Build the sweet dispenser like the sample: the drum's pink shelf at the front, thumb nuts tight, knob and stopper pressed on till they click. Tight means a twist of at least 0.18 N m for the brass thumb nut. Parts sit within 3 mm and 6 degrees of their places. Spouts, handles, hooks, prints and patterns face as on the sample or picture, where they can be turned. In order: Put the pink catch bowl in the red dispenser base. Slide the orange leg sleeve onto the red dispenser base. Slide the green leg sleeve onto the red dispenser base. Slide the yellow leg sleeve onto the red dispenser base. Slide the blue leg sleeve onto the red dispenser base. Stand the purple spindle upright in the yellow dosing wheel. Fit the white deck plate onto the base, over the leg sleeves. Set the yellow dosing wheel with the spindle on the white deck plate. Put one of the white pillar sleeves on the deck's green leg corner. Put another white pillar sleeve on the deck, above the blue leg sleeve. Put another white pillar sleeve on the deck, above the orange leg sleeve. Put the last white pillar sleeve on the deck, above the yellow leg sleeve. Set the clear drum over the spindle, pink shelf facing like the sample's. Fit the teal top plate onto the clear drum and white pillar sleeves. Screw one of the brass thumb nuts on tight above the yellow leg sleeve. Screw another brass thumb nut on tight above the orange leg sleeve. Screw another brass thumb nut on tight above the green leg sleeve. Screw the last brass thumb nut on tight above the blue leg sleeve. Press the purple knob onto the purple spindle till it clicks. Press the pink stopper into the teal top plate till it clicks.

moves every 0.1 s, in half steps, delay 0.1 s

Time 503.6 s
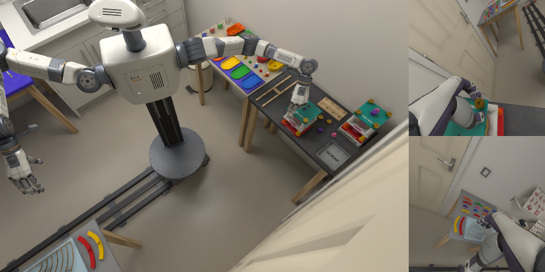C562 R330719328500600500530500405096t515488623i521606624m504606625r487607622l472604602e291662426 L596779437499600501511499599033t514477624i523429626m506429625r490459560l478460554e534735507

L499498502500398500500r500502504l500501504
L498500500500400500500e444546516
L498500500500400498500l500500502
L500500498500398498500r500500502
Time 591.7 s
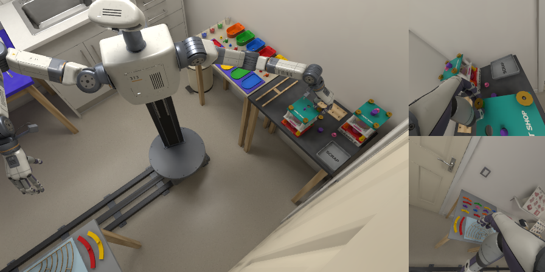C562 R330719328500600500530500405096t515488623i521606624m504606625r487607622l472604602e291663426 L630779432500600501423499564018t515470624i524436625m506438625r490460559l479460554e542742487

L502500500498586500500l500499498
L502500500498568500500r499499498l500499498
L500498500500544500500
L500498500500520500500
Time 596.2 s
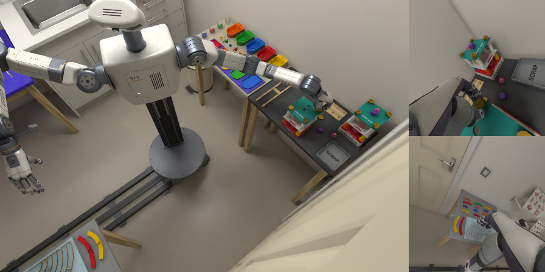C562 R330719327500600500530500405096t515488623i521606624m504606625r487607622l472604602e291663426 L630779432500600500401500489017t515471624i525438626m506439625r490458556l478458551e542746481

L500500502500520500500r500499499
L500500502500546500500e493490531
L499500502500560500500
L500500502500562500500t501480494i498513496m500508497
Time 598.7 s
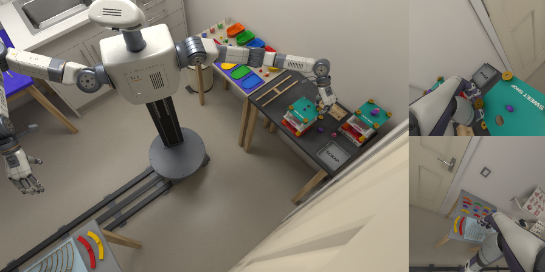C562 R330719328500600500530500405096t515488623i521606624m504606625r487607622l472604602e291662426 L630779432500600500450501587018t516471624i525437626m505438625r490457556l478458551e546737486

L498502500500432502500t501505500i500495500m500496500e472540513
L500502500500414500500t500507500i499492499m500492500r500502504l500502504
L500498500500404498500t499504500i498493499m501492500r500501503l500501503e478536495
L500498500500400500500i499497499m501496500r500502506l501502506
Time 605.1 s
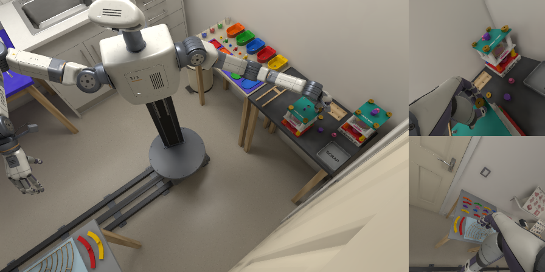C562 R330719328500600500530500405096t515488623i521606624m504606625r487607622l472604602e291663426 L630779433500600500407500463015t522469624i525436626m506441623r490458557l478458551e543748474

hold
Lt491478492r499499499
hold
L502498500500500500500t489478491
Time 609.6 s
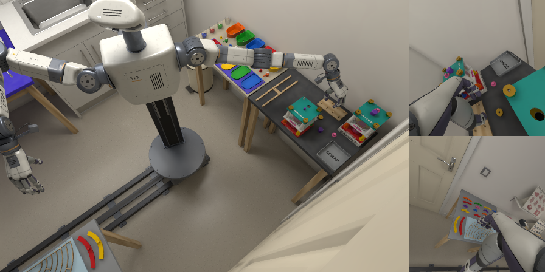C562 R330721328500600500530500405096t515488623i521606624m504606625r487607622l472604602e291664426 L647782443500600500433500574038t515480624i524427626m506427625r490459566l479461560e553730474

R500542500e500542500 L500542500e498542500
R500550500e500544498 L500550500e499546496
R500554500e500544498 L500554500e499546496
R500544500e500542500 L500546500e500542500
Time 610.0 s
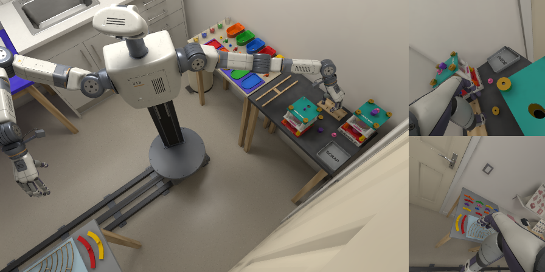C562 R330731328500600500530500405096t515488623i521606624m504606625r487607622l472604602e291673426 L647791443500600500433500574038t515480624i524427626m506427625r490459566l479461560e553740474

R500542500e500542500 L500542500e500542500
R500540500e500542500 L500540500e500542500
R500540500e500542500 L500540500e500542500
R500540500e500542500 L502540500e500542500
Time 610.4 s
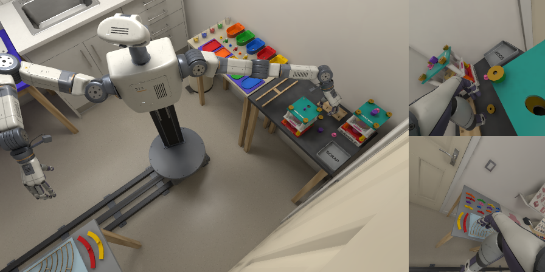C562 R330740328500600500530500405096t515488623i521606624m504606625r487607622l472604602e291682426 L647800443500600500433500574038t515480624i524427626m506427625r490459566l479461560e553749474

R500538500e500542500 L502538500e500542502
R500530500e500542500 L500530500e500540506
R500516500 L500516500
hold
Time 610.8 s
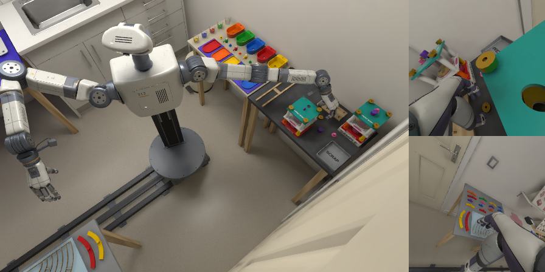C562 R330746328500600500530500405096t515488623i521606624m504606625r487607622l472604602e291690426 L647807443500600500433500574038t515480624i524427626m506427625r490459566l479461560e553756474

R500500500 L500498500
hold
hold
L498516500
L496530501
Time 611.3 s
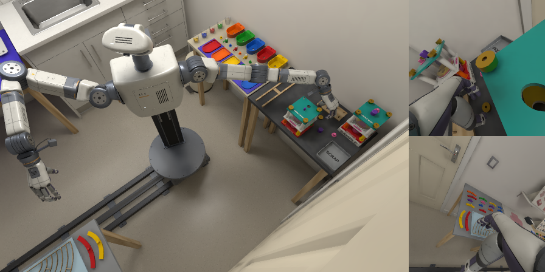C562 R330746328500600500530500405096t515488623i521606624m504606625r487607622l472604602e291690426 L647807443500600500433500574038t515480624i524427626m506427625r490459566l479461560e553757474

L496538501
L498536500t500495500i500506500m500505500
L500526500
L500514500t500495500i500506500m500505500
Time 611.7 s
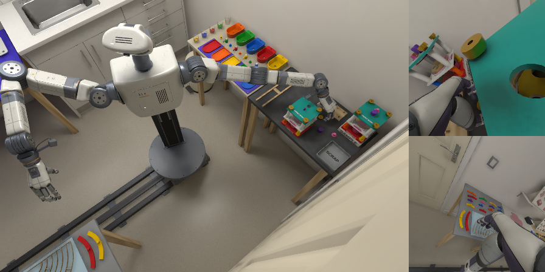C562 R330746328500600500530500405096t515488623i521606624m504606625r487607622l472604602e291690426 L647814443500600500433500574033t515478624i524430626m506430625r490459566l479461560e553758472

L500508500t500495500i500506500m500505500
Lt500496500i500506500m500505500
Lt500496500i500506500m500505500
Lt500495500i500507500m500505500
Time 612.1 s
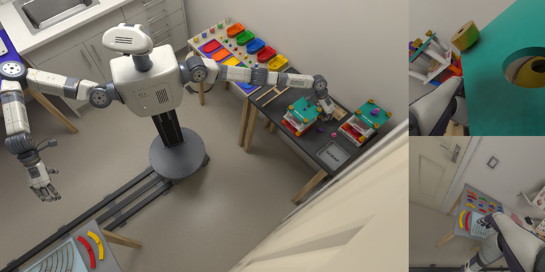C562 R330746328500600500530500405096t515488623i521606624m504606625r487607622l472604602e291690426 L647816443500600500433500574021t515472625i524437626m506436625r490459566l479461560e553758472

Lt500499500i499502500m500501500
Lt501494498i499503498m500502498r500500499l500500499
R500498500 Lt501488497i499504498m500504498r500500497l500500497
R500492500e500492500 L500494500t501485496i499506498m500505498e497496503
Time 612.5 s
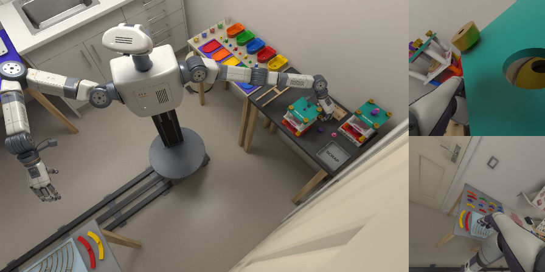C562 R330746328500600500530500405096t515488623i521606624m504606625r487607622l472604602e291690426 L647816443500600500433500574019t515472625i524439626m506437625r490459565l479461559e553758472

R500478500e500480500 L500478500t501487496r500500497e497482503
R500464500e500468500 L500462500t501487496i498508497m499507497r500500497l501499498e499468504
R500452500e500462500 L500450500l501499498e498462507
R500456500e500464500 L498456500r500500497l501499498e497464505
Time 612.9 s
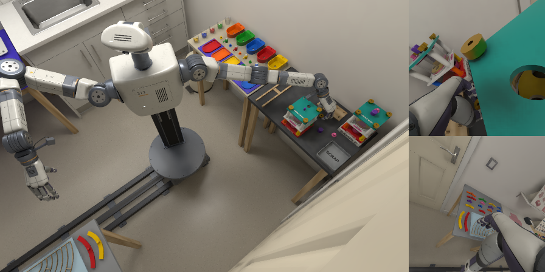C562 R330739328500600500530500405096t515488623i521606624m504606625r487607622l472604602e291684426 L647808443500600500433500574017t515471624i524439625m506437625r490459561l479460555e553753473

R500460500e498462500 L500460500i499507498l500500498e499464502
R500466500e500464500 L500466500r500499497l500500498e500464498
R500466500e500464500 L500464500e500464500
R500466500e500464500 L500464500r500499498l500499498e498464500
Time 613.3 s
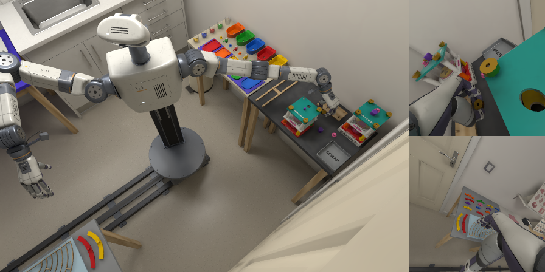C562 R330731328500600500530500405096t515488623i521606624m504606625r487607622l472604602e291676426 L647801443500600500433500574017t515471624i524439625m506437625r490459558l479459553e553745473

R500466500e500464500 L500466500e500464498
R498466500e500464500 L500466500e500464498
R500464500e498464500 L500464500r500499499l500499499e498464500
R500462500e500462500 L500462500e498464500
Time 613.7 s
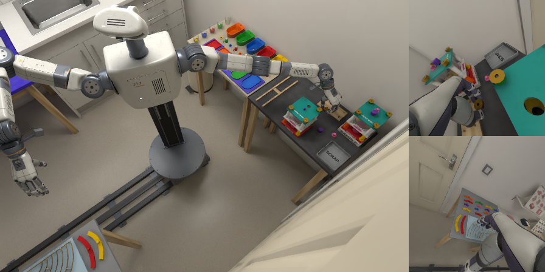C562 R330724328500600500530500405096t515488623i521606624m504606625r487607622l472604602e291668426 L647793443500600500433500574017t515471624i524439625m506437625r490458557l478459552e553737473

R500470500e500462498 L500470500e500464498
R500486500e500472498 L500484500e500472494
L500496500e497486497
hold
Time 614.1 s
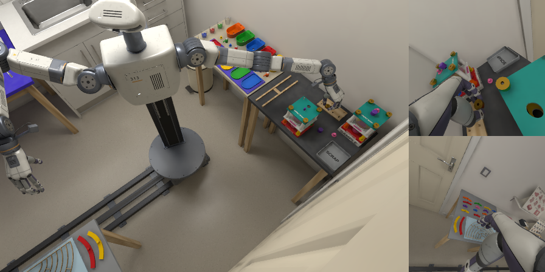C562 R330719328500600500530500405096t515488623i521606624m504606625r487607622l472604602e291662426 L647788443500600500433500574017t515471624i524439625m506437625r490458556l478458551e553731472

hold
hold
L498494500500494500500
L494490501500488500500
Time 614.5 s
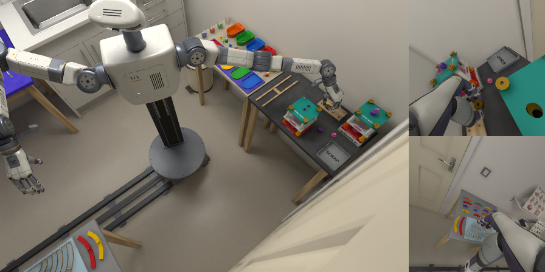C562 R330719328500600500530500405096t515488623i521606624m504606625r487607622l472604602e291663426 L647788443500600500433500574017t515471624i524439625m506437625r490458556l478458551e552732473

L488484503500484500500
L484478504498478500500
L481474505498470500500
L479470505500466500500
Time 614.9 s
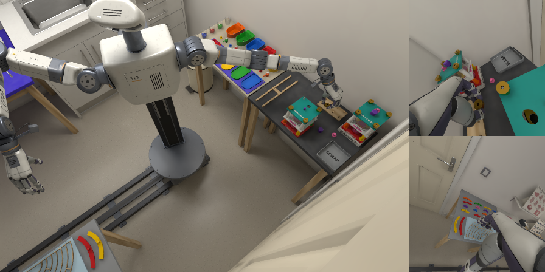C562 R330719328500600500530500405096t515488623i521606624m504606625r487607622l472604602e291663426 L644784444500600500423500563017t515471624i524439625m506437625r490458556l478458551e547737482

L477468506500464500500
L477468506500464500500
L477468506500464500500
L477468506500464500500
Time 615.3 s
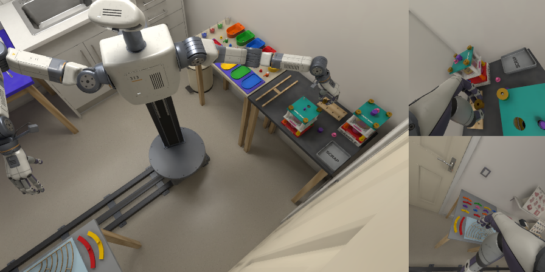C562 R330719328500600500530500405096t515488623i521606624m504606625r487607622l472604602e291663426 L639778445501600500409501540017t515471624i524439625m506437625r490458556l478458551e542741489

L477472506499464502500
L475476506499464502500
L472478505500464500500
L471480507500464500500t500487497i499508498m501506498r499499499
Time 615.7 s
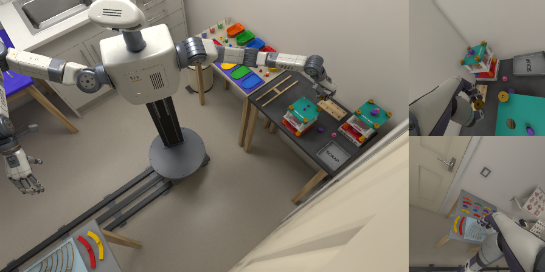C562 R330719328500600500530500405096t515488623i521606624m504606625r487607622l472604602e291663426 L634772447500600499401501515017t515471624i524439625m506437625r490458556l478458551e539743491

L469484508500464502500
L467488508500464502500
L465494509500464500500
L463498509500464500500e490510502
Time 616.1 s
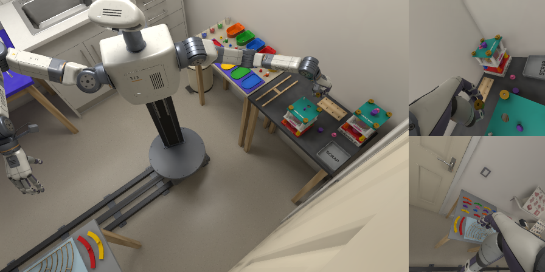C562 R330719328500600500530500405096t515488623i521606624m504606625r487607622l472604602e291663426 L626769449501600499401501483017t514471624i524440626m507437625r489457556l478458551e537747492

L463498509500466502500
L463500509500466502500
L467506506500466502500
L470512505500468502500t503486496
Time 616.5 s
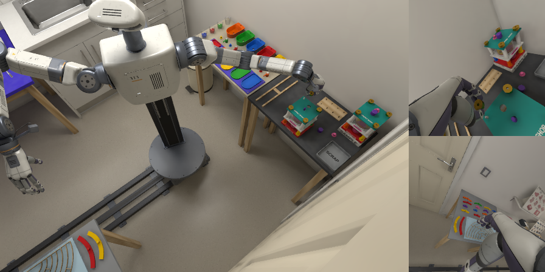C562 R330719328500600500530500405096t515488623i521606624m504606625r487607622l472604602e291662426 L619768451501600499408500461017t514471624i524440626m507437625r489457556l478458551e535749491

L481520505500476500500
L490522502500484500500
L496514501500492502500
hold
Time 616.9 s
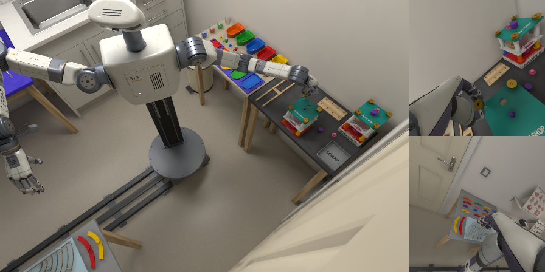C562 R330719328500600500530500405096t515488623i521606624m504606625r487607622l472604602e291662426 L615772451501600499415500447017t515471624i525440626m507437625r489457556l478458551e533752490

hold
L500500500
hold
L502504500
L502508501
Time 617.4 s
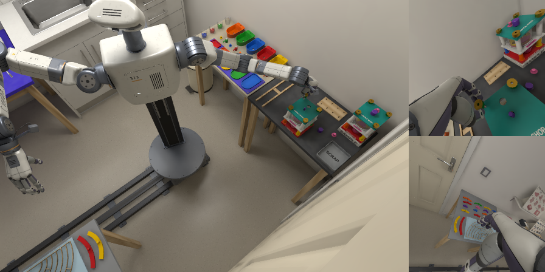C562 R330719328500600500530500405096t515488623i521606624m504606625r487607622l472604602e291662426 L615773451500600499416500446017t515471624i525440626m507437625r489457556l478458551e534752490

L500510502
L500510500
L500510500
L500510500
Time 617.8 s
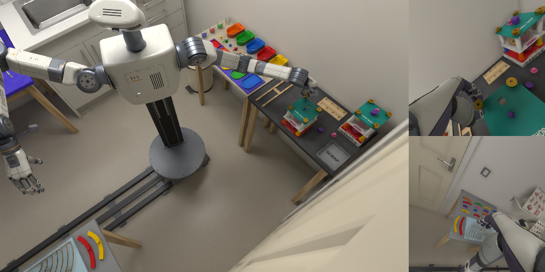C562 R330719328500600500530500405096t515488623i521606624m504606625r487607622l472604602e291662426 L615775452500600499416500446017t515471624i525440626m507437625r489457556l478458551e533752490

L500510500
L500510500
L500510500
L500508500t503487497m499507498
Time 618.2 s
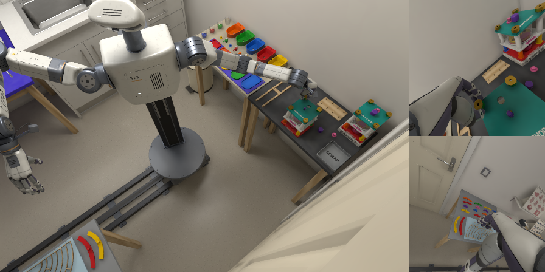C562 R330719328500600500530500405096t515488623i521606624m504606625r487607622l472604602e291662426 L615778452500600499416500446017t515471624i525440626m507437625r489457556l478458551e532753489

L500506500
hold
hold
L500502500500520500500e493496520
L500502500500546500500
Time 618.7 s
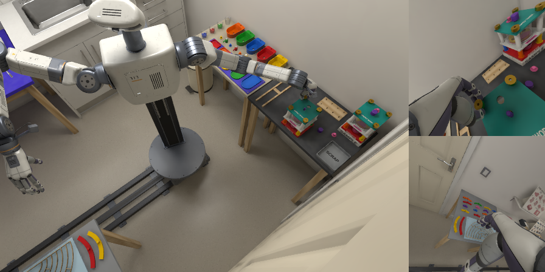C562 R330719328500600500530500405096t515488623i521606624m504606625r487607622l472604602e291663426 L615778452500600499415500448017t515471625i525440626m506437625r489457556l478458551e531753491

L500502500500572500500
L500502498500592500500
L500502498500600500500t501488496m500505498e476476560
L498502499500602498500
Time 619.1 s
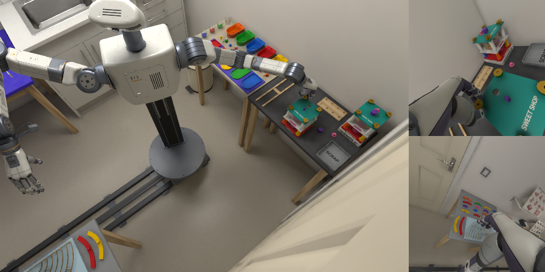C562 R330719328500600500530500405096t515488623i521606624m504606625r487607622l472604602e291663426 L615778452500600500400500503017t517471625i524440626m506438625r489457556l478458551e526750502

L498502500500602498500
L498502500498604500500t500488497i498507498
L500502500498602500500
L500502500500604500500
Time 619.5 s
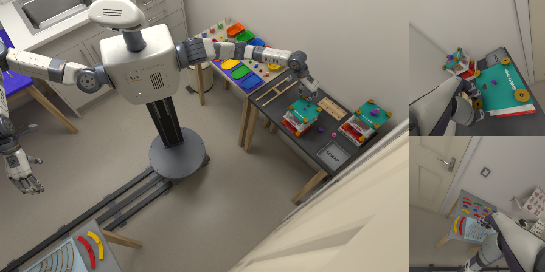C562 R330719328500600500530500405096t515488623i521606624m504606625r487607622l472604602e291663426 L615778451500600500437500578017t517471624i524439626m506438625r489457556l478458551e530742507

L498502500500602500500t499488497
L500502500500598500500
L500502500500584500500
L500502500500560500500
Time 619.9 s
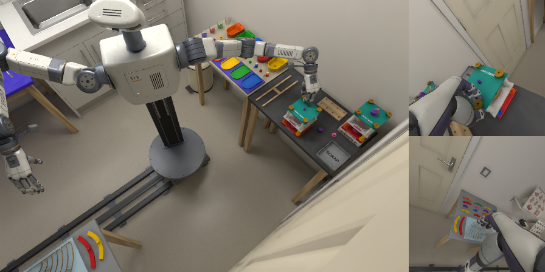C562 R330719328500600500530500405096t515488623i521606624m504606625r487607622l472604602e291663426 L615778451500600500502500600017t516471624i524440626m506438625r489457556l478458551e542733498

L500502500500530500500
hold
L500500502500502500500
hold
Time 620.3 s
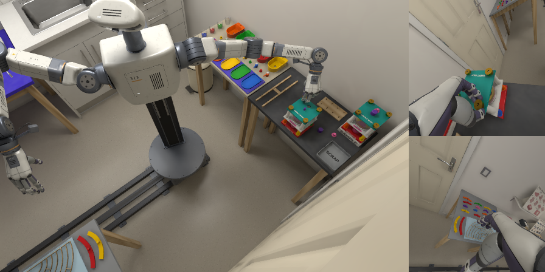C562 R330719328500600500530500405096t515488623i521606624m504606625r487607622l472604602e291663426 L615778452500600499516501599017t516471624i524440626m506438625r489457556l478458551e545731495

L500502500
Lt499491498i499505499m500504499
L504500501502496500500t500497499i500502499m500501499
L506498500502490500500t500501500i500499500m500499500
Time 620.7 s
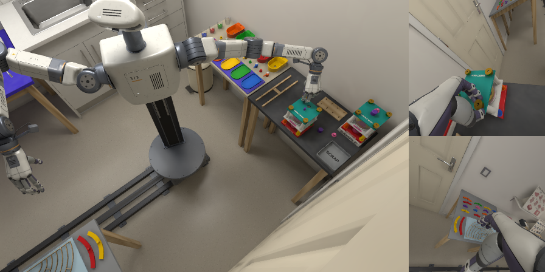C562 R330719328500600500530500405096t515488623i521606624m504606625r487607622l472604602e291663426 L615778452500600500514500599019t516471624i524438626m506437625r489457556l478458551e545731495

L504500501500474500500t500503500i500497500m500497500
L504500501500454500500t500505500i499496500m500495500
L502500501500428500500t499507500i499490499m500493500r500502504l501502503
L500500502500406498500t499503500i499491499m500495500r500501504l501503504
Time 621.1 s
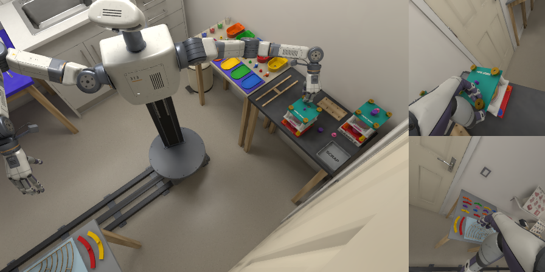C562 R330719328500600500530500405096t515488623i521606624m504606625r487607622l472604602e291663426 L616778452499600501481499598029t516476624i524433626m506432626r490458556l478458551e538736501

L497500503500398498500i500495499m500498500r500502507l500501503
L496498501500398498500i501500500r500500504l501502503e445546520
L498498499498398500500i500502500r500500504l501502503e460550496
L500500498498398500500i500502500r500500502l501501503
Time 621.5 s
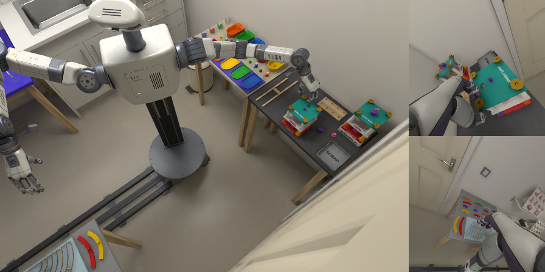C562 R330719328500600500530500405096t515488623i521606624m504606625r487607622l472604602e291662426 L615778452500600500418500558033t515477624i524429625m506430626r490459563l479461556e527746506

L500502500500398500500r500500502
L500502500500396500500r500500502l500500501
L500500500500396500500l500500502
L500500498502394501500r500501501e538512437
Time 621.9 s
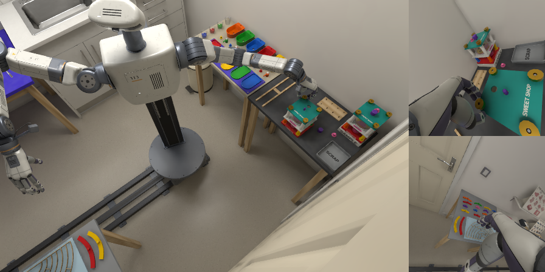C562 R330719328500600500530500405096t515488623i521606624m504606625r487607622l472604602e291662426 L615778452501600499403500475032t515477624i524430625m506430626r490459566l478462559e527753498

L500500498502394501500e549498432
L500500498502394501500t500496500i500503500m500504500
L498500500500410502500t500495500i500504500m500505500
L498500500500434502500t500495500i500504500m500506500
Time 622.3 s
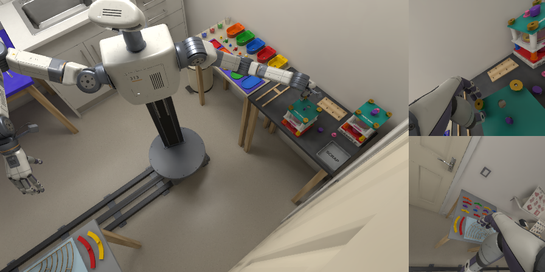C562 R330719328500600500530500405096t515488623i521606624m504606625r487607622l472604602e291663426 L615778452501600499437500422027t515474624i524432625m506433626r490460566l478461560e536753483

L498500500502464501500t500495500i500505500m500506500
L500500502502492501500t500496500i500504500m500506500
L500500502500518502500t500498500i500505500m500506500e497494521
L500500502500542502500t500497499i500501500m500501499
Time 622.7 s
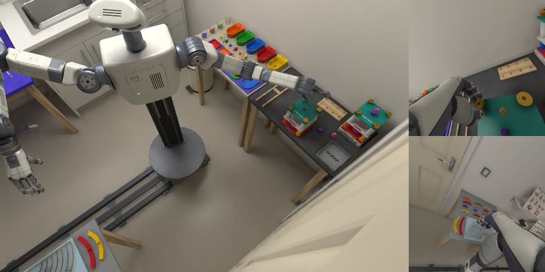C562 R330719327500600500530500405096t515488623i521606624m504606625r487607622l472604602e291663426 L615778452501600500446500416019t515472625i524436626m506439626r490460566l478461560e537752480

L500502502500568500500t500492498i499502499m500502498r500500499l501499499
L500502500498590500500t501487496i499504498m500503497r500500497l501500497
L500500500500604500500i499505498m500504498l501500497e456494581
L502500501500606500500i499506499r500500497l501500497
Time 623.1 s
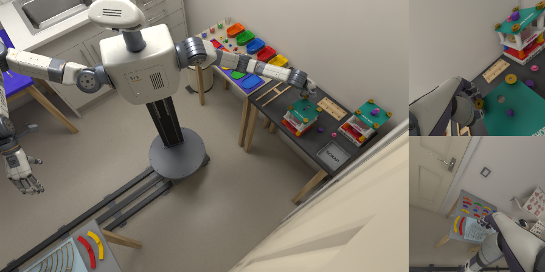C562 R330719328500600500530500405096t515488623i521606624m504606625r487607622l472604602e291663426 L615778452500600500407500463017t516470624i523436625m506439625r490460564l479461557e530752495

L502500501500608500500m500505498r500500497l501499497
L502500500500606500500t500489497
L502500500498602500500m500505499r500500497l500500498
L502500500498602500500i500507498l500500498
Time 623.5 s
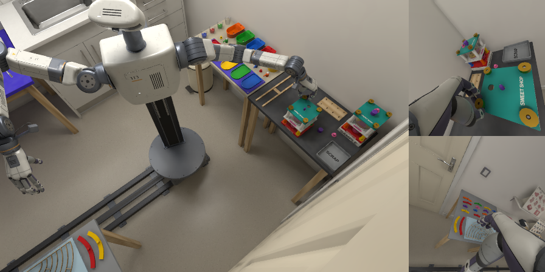C562 R330719328500600500530500405096t515488623i521606624m504606625r487607622l472604602e291663426 L615778452499600501408499540017t516470624i523436626m506439625r490460560l479460554e526746506

L502500500500602500500r500499497l500500498
L501502498500602500500
L501502498498604500500
L501502498498604500500r500499498l500499499
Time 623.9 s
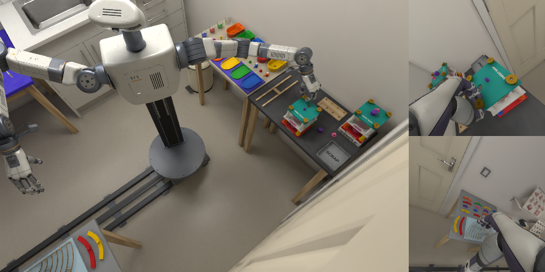C562 R330719328500600500530500405096t515488623i521606624m504606625r487607622l472604602e291663426 L616778452500600500462500592017t516470624i524436625m506439625r490459558l479460552e534738505

L500500498500592500500
L500500498500572500500
L500500498500544500500r499498499l500499499
hold
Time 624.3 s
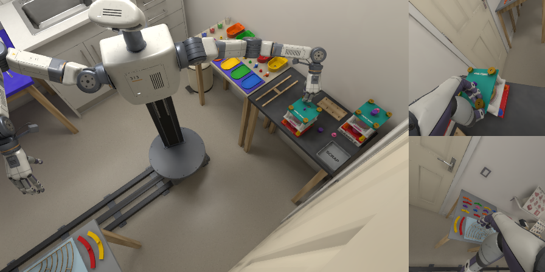C562 R330719328500600500530500405096t515488623i521606624m504606625r487607622l472604602e291663426 L616778452500600500515500599017t516470624i524436625m506439625r490458556l478459551e545730495

hold
Lt500489497i499505498m500504498
L500500500500498500500t500495499i499503499m500502499
L500500500500492500500t500501500i500499500m500499500
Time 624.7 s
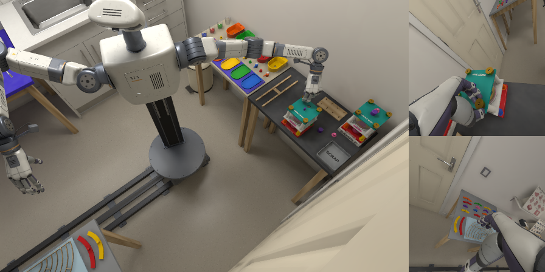C562 R330719328500600500530500405096t515488623i521606624m504606625r487607622l472604602e291663426 L616778452500600500514500599018t516471624i524436625m506439625r489457556l478459551e545730495

L500500500500474500500t500502500i500498500m500498500
L500500500500452500500t500504500i500495500m500496500
L499502502500426500500t500506500i500494500m500491500r500502502l501501502
L499500502500406500500t500506500r500501504l500501503
